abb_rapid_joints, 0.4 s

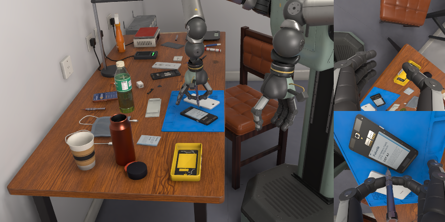R joints 116 34 -129 120 -64 9 -154, 435 -204 59, -5 -8 -100, 82 -58 0, 5, tips 0 -13 129, 23 81 144, 0 10 131, -23 81 144. L joints 139 55 -126 125 -76 15 -26, 472 292 216, 18 0 -98, 98 -1 18, 52, tips 0 36 145, 23 -34 146, 0 -34 146, -23 -34 146. Torso joints 629. Base. Camera 1056 971 770, -33 -80 -49, -90 42 -8
T_ROB_R: MoveAbsJ [115.8,33.8,-129.0,120.2,-64.0,9.3,-154.3], vmax, fine, tool0;
T_ROB_R: g_MoveTo 5.1;
T_ROB_R: Set_thumb [0.0,-13.0,129.0];
T_ROB_R: Set_index [23.0,81.0,144.3];
T_ROB_R: Set_middle [0.0,9.7,130.7];
T_ROB_R: Set_ring [-23.0,81.0,144.3];
T_ROB_L: MoveAbsJ [139.1,55.2,-126.2,125.3,-75.5,15.0,-25.7], vmax, fine, tool0;
T_ROB_L: g_MoveTo 52.5;
T_ROB_L: Set_thumb [0.0,35.9,145.2];
T_ROB_L: Set_index [23.0,-34.2,146.4];
T_ROB_L: Set_middle [0.0,-34.3,146.5];
T_ROB_L: Set_ring [-23.0,-34.5,146.2];
Set_torso [629.2];
Set_base [0.0,0.0,0.0];

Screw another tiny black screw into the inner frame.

T_ROB_R: MoveAbsJ [112.5,39.6,-124.9,119.2,-65.5,10.7,-105.0], vmax, fine, tool0;
T_ROB_R: g_MoveTo 0.0;
T_ROB_R: Set_thumb [0.0,8.8,112.2];
T_ROB_R: Set_index [23.0,81.5,143.9];
T_ROB_R: Set_middle [0.0,-23.6,98.3];
T_ROB_R: Set_ring [-23.0,81.5,143.9];
T_ROB_L: MoveAbsJ [139.1,55.2,-126.1,125.2,-75.5,15.0,-25.7], vmax, fine, tool0;
T_ROB_L: g_MoveTo 52.3;
T_ROB_L: Set_thumb [0.0,36.0,145.1];
T_ROB_L: Set_index [23.0,-34.3,146.3];
T_ROB_L: Set_middle [0.0,-34.0,146.6];
T_ROB_L: Set_ring [-23.0,-34.3,146.7];
Set_base [0.1,0.0,0.0];
